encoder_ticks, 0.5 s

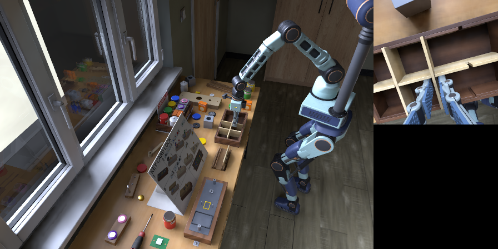R joints -37 44 6 101 -6 35 29, 405 332 67, -1 0 -100, 30 -95 0, 14. Torso joints 355. Base. Camera -166 1540 1214, 46 -59 -66, -80 -59 -3
1628,2552,2113,3199,1975,2450,2375,14,355,0,0,2048

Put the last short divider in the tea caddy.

1598,2514,2099,3187,1998,2498,2442,26,355,0,0,2048
